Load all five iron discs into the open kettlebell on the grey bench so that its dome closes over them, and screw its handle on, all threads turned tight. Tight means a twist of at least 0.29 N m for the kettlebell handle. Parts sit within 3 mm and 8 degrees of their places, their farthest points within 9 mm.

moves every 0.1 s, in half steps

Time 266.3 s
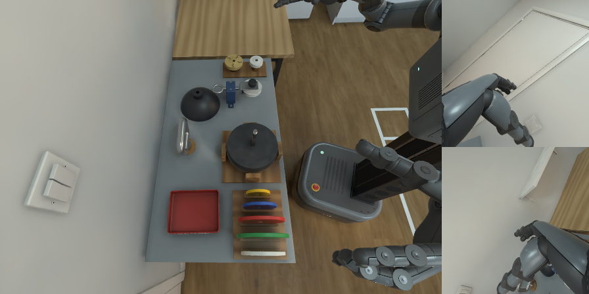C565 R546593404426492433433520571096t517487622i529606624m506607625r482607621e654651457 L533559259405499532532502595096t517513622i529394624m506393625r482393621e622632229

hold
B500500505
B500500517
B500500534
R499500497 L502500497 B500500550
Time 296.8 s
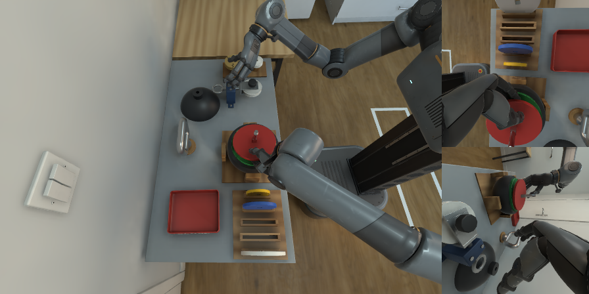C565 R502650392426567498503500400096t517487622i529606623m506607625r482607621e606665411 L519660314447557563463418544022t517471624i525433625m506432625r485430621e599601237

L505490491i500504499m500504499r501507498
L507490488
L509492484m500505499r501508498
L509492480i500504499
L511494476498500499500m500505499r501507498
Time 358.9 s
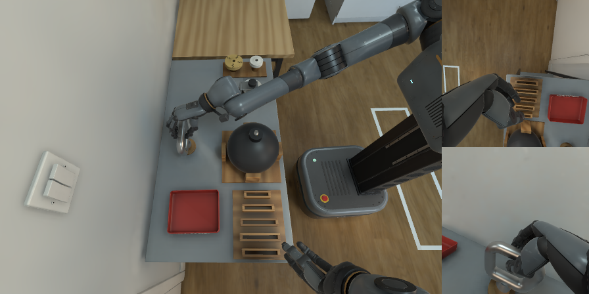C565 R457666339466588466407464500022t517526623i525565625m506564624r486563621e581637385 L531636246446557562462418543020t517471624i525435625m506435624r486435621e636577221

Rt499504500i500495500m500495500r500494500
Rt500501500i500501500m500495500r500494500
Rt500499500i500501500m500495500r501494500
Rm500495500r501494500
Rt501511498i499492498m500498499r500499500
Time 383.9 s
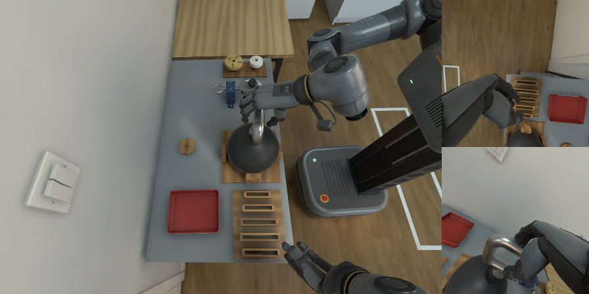C565 R518626328480598505405479523054t517510623i527581625m506581624r484585621e577630395 L531636246446557562462418543020t517471624i525435625m506435624r486435621e636577221

R500496500500496500500r500503500
R502494501500494500500t500499500m500503500
R502490501500494500500
R500480500500494500500
R500470500500494500500
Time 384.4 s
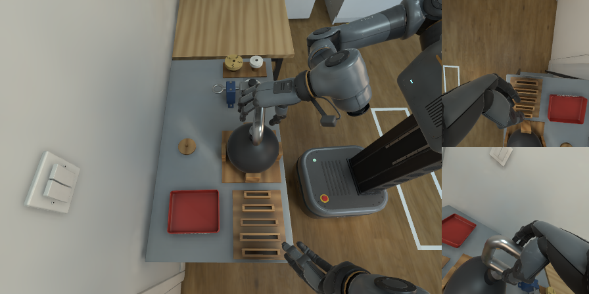C565 R518624328479598504404479518064t517506624i527587625m506587625r484588621e577629396 L531636246446557562462418543020t517471624i525435625m506435624r486435621e636577221

R500462500500494500500
R501454503500494500500
R502452505500494500500
R502452513500494500500
R508454530500494500500
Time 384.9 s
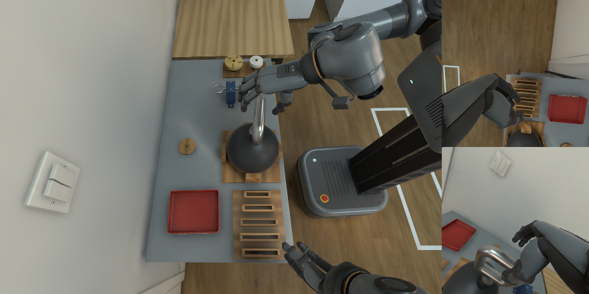C565 R519612329479598503403479512064t517506624i527587625m506587625r484588621e575623395 L531636246446557562462418543020t517471624i525435625m506435624r486435621e636577221

R514458549
R521462569500498500500e499480562
R524464583e502460593
R526468584e508458594
R523474573e513470574
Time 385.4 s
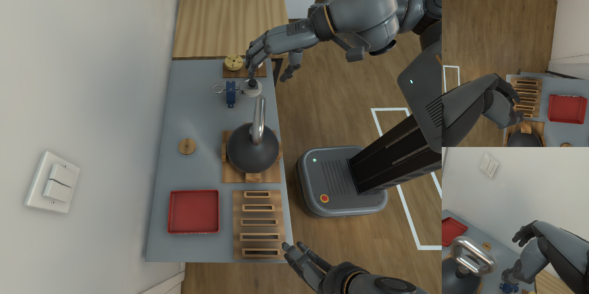C565 R524602347479598502403479511064t517506624i527587625m506587625r484588621e575617413 L531636246446557562462418543020t517471624i525435625m506435624r486435621e636578221

R515480550e512480548
R509488528e508484530
R505496512e504492514
Re501498503
hold
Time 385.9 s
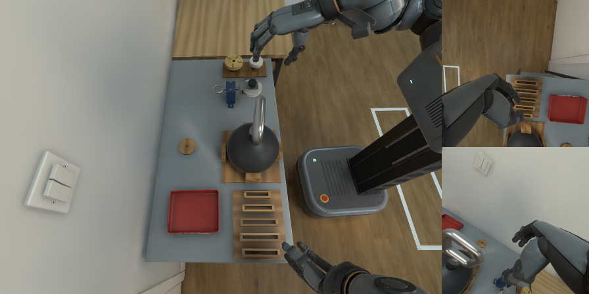C565 R526599355479598502403479510064t517506624i527587625m506587625r484588621e577614421 L531636246446557562462418543020t517471624i525435625m506435624r486435621e636578221

hold
hold
hold
hold
hold
